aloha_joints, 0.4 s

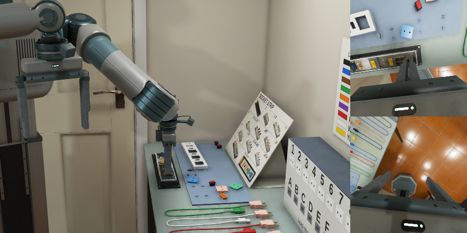R joints 100 15 -87 86 -81 97 -108, 626 -15 434, 0 0 -100, 0 -100 0, 128. L joints 70 8 130 128 -51 -76 98, 200 516 54, 0 0 -100, 92 -39 0, 7. Torso joints 822. Base. Camera 1716 -318 803, -83 47 -30, 49 87 1
[1.223, 0.144, 2.269, 2.235, -0.885, -1.332, 1.718, 0.05, 1.744, 0.270, -1.512, 1.508, -1.412, 1.685, -1.890, 1.00, 0.822, 0.000, 0.000, 0.000]

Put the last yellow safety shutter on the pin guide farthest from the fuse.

[1.214, 0.145, 2.277, 2.220, -0.877, -1.325, 1.723, 0.00, 1.744, 0.270, -1.512, 1.508, -1.412, 1.685, -1.890, 1.00, 0.822, 0.000, 0.000, 0.000]
